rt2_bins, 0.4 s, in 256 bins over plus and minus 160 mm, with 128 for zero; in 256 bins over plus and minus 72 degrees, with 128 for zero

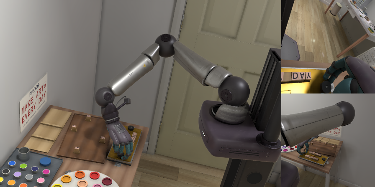R 450 46 34, 0 0 -100, -69 72 0, 29, tips 15 25 124, 23 69 125, 6 69 126, -10 40 66, -22 40 59. Base. Camera 532 1216 1005, -9 -86 -51, -99 2 14

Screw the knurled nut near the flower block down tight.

0 129 129 130 128 128 201 178 128 128 128 128 128 128 128 128 128 128 128 128 128 128 128 128 128 128
